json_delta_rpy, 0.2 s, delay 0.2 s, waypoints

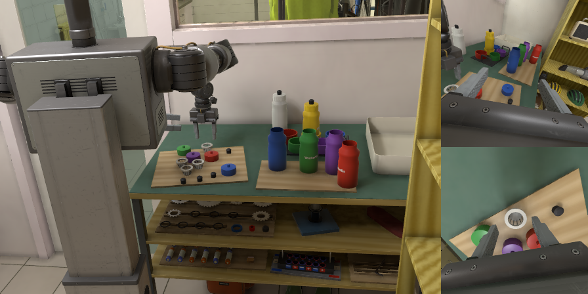R 634 -226 75, 0 0 -100, -21 -98 0, 64. L 399 -156 233, 18 -97 -17, -98 -18 0, 96. Base. Camera -1134 -446 830, 91 8 -41, 6 -100 -7

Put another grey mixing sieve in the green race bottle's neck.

{"right": {"position": {"x": -1.3, "y": -1.6, "z": -28.5}, "rotation": {"roll": 0.4, "pitch": 0.2, "yaw": 0.0}}, "left": {"position": {"x": 0.1, "y": -0.1, "z": -0.1}, "rotation": {"roll": 0.4, "pitch": 0.1, "yaw": -0.2}}, "base": {"forward": 0.1, "left": 0.0, "turn_left": 0.0}}
